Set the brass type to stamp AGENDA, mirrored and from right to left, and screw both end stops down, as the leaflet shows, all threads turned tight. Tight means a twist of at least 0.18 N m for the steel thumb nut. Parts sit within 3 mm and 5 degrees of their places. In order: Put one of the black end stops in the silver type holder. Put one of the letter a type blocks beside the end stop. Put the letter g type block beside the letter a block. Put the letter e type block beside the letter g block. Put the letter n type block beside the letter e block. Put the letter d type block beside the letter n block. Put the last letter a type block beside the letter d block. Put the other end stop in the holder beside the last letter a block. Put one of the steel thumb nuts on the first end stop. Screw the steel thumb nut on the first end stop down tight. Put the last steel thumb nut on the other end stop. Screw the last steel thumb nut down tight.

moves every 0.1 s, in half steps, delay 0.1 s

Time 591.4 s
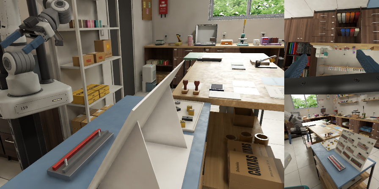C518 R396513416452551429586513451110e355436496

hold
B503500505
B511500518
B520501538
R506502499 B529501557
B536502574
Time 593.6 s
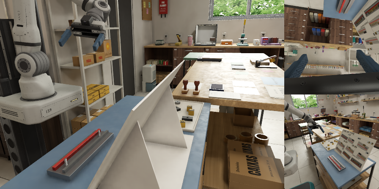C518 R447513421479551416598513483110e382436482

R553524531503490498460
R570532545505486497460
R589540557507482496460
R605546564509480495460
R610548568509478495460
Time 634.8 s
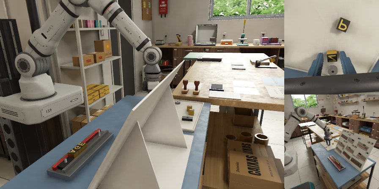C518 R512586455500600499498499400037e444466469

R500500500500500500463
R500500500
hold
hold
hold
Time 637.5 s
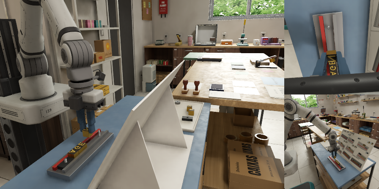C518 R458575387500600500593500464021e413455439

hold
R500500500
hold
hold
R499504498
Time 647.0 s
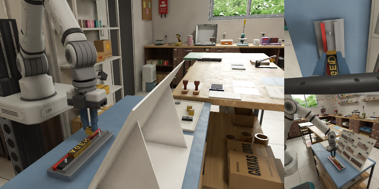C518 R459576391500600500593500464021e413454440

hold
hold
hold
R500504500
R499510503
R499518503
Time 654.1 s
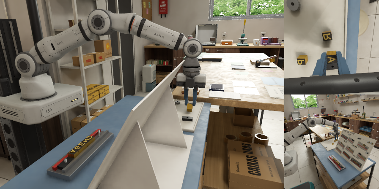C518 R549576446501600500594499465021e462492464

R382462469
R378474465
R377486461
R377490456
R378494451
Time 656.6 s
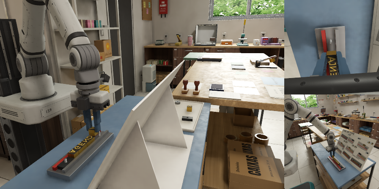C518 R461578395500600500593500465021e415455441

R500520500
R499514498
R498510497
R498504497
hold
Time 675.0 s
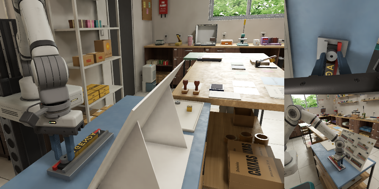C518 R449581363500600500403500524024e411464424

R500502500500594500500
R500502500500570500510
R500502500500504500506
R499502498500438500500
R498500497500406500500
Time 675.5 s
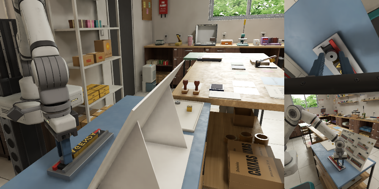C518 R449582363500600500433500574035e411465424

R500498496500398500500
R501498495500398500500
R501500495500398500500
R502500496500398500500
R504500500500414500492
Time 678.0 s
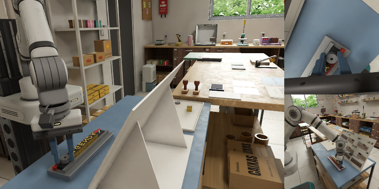C518 R449582362500600500404500472025e411465423

R494500501500620500500
R495500503500620500500
R496500505500622500500
R498500504500606500505
R498500501500522500500
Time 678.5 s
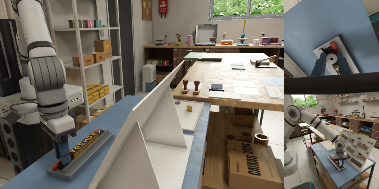C518 R448582362500600500440500580025e410465423

R501500497500432500500
R504500495500388500500
R505500497500380500500
R504498500500380500500
R504498500500378500500
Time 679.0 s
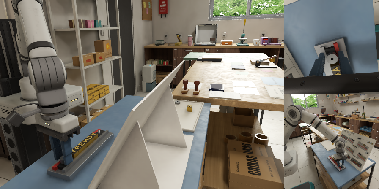C518 R448582362500600500410500544030e411465423

R506500499500378500500
R505500501500394500493
R501500502500476500500
R496498500500564500500
R495500499500608500500
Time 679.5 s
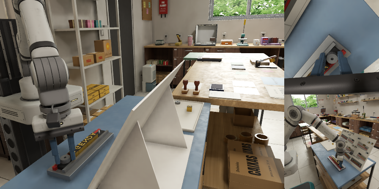C518 R449582362500600500407500464025e411465423

R496500500500614500500
R496500500500614500500
R495500503500616500500
R495498503500616500500
R498498504500608500500
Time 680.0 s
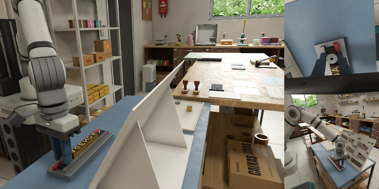C518 R448582362500600500420500560025e411465423

R498498504500568500500
R498498501500526500500
hold
hold
R501498497500452500505
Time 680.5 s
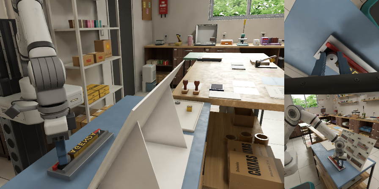C518 R448582363500600500461500592025e410464423

R502500496500406500500
R504500495500386500500
R505500497500384500500
R504500500500384500500
R504498500500386500500
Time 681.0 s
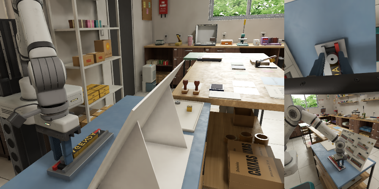C518 R448582362500600500413500550030e411465423

R504498500500386500500
R504500500500400500493
R500500500500480500500
R497500499500568500500
R494500501500614500500
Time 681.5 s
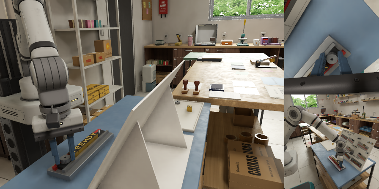C518 R449582362500600501407500464026e411466423

R494500501500622500500
R495500503500620500500
R496500505500620500500
R496500505500622500500
R499500505500606500505
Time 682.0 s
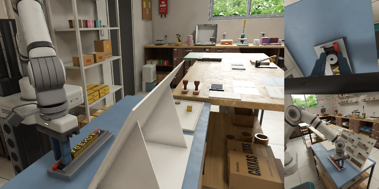C518 R448582362500600500424500565025e411465423

R501500502500522500500
R503500498500432500500
R504500495500388500500
R505500497500380500500
R504500500500380500500
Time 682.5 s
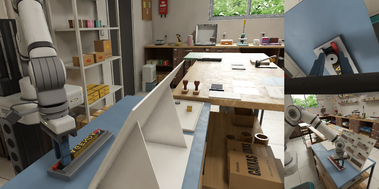C518 R448582362500600500422500563030e411465423

R504498500500380500500
R504498500500378500500
R504500500500394500492
R500500500500478500500
R497500499500568500500
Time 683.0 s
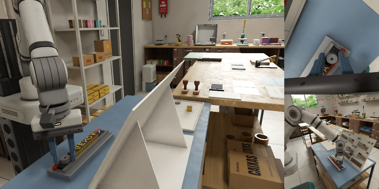C518 R449582362500600500407501462030e411465423

R496500500500612500500
R494500501501620502500
R495498503501622502500
R496498505500622500500
R498498504499622498500
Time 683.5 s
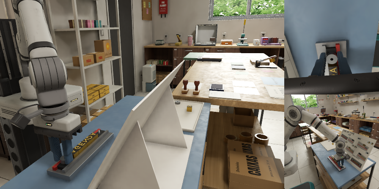C518 R448582362500600500412500547025e411465423

R498498504500604500505
R500498500500522500500
R503500498500434500500
R503500498500388500500
R503500498500378500500
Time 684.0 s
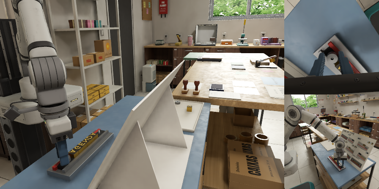C518 R448582362500600500438500579030e411465423

R503500498500378500500
R504500500500380500500
R506500499500380500500
R504500500500396500493
R500500500500478500500
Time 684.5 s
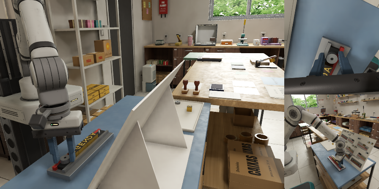C518 R449582362500600500402500479030e411465423

R497500499500566500500
R495498499500612500500
R494498501500622500500
R495498503500622500500
R495498503500620500500
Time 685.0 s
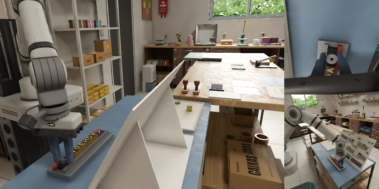C518 R448582362500600500401500515025e411465423

R498498504502620499500
R498498504502606499505
R501498502500526500500
R502500499500438500500
R502500496500394500500
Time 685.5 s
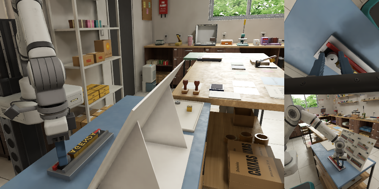C518 R447582362500600500459500591030e410465423

R502500496500384500500
R505500497500384500500
R506500499500386500500
R504500500500386500500
R505500501499392498500
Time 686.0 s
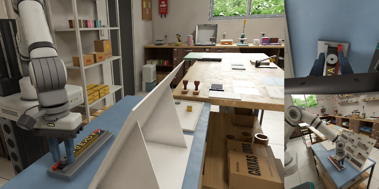C518 R449582362500600500400500508030e411466422

R503500501499432498500
R500498500500474500500
hold
R500500500
R500500500500508500493
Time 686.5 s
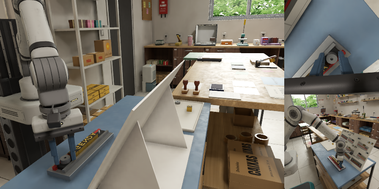C518 R449582362500600500410500457030e411466423

R498500501500548500500
R496500500500590500500
R496500500500610500500
R495500503500616500500
R495500503500616500500
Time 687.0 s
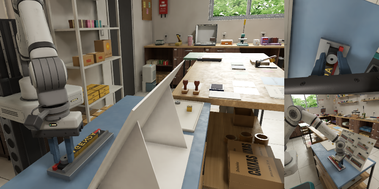C518 R449582362500600500400500510025e411465423

R496500505500616500500
R498498504502614499500
R499498505502598499505
R501500502500520500500
R503500498500432500500
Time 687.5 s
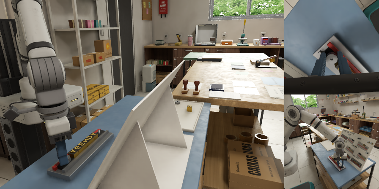C518 R447582362500600500456500590025e410465423

R504500495500388500500
R502500496500380500500
R504500500500378500500
R507498500500378500500
R506498499500378500500
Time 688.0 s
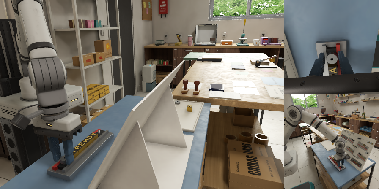C518 R448582362500600500403500524030e411465423

R504500500500396500493
R500500500500478500500
R496500500500566500500
R493500500500612500500
R494500501500622500500
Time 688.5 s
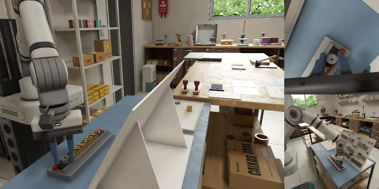C518 R449582362500600500402500482025e411466422

R495500503500622500500
R496500505500622500497
R498500504500622500500
R499500505500604500505
R501500502500522500500
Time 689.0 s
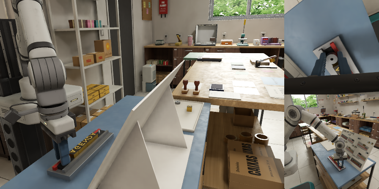C518 R447582362500600500441500580025e411465423

R503500498500432500500
R504498495500388500500
R502498496500380500500
R503500498500380500500
R506500499500378500500
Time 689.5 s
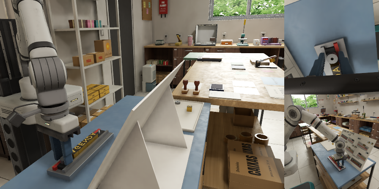C518 R448582362500600500410500545030e411465423

R507500500500378500500
R505500501500396500493
R500500500500478500500
R496500500500566500500
R494500501500612500500
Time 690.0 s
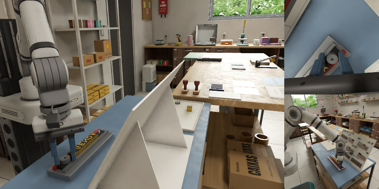C518 R449582362500600500408500460030e411466423

R495498503500622500500
R495498503502622499500
R496498505502622499497
R497498506500622500500
R499498505500606500505
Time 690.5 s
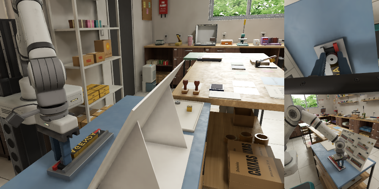C518 R448582362500600500417500556025e411465423

R501498502502522499500
R503498498502434499500
R502500496500388500500
R503502498500378500500
R506500499500378500500
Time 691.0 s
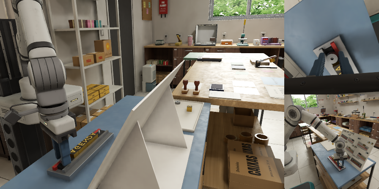C518 R448582362500600500430500572030e411465423

R506500499500380500500
R504500500500380500500
R504500500500394500492
R502498499500474500500
R497500499500562500500
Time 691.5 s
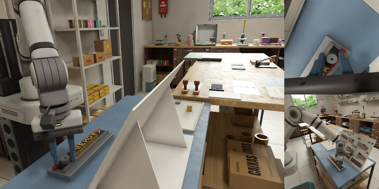C518 R449582362500600501407500462030e412466422

R496500500500608500500
R495500503500616500500
R495500503500616500500
R496500505500616500500
R498498504500616500500
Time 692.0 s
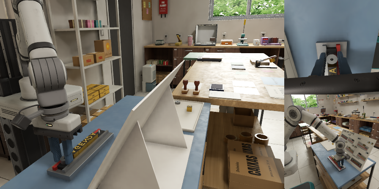C518 R448582362500600500405500532025e411465422

R499498505500608500500
R499498503500568500500
R501498502500526500500
hold
hold
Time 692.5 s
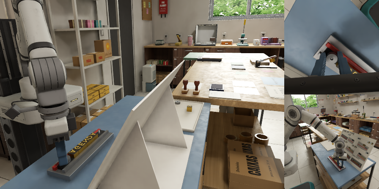C518 R447582362500600500461500592025e411465423

hold
hold
R501500497500452500505
R502500496500406500500
R504500495500386500500
R505500497500386500500
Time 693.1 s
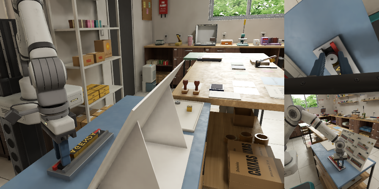C518 R448582362500600500426500567030e411465423

R504500500500384500500
R504500500500384500500
R504500500500386500500
R505500501500402500493
R501498502500480500500
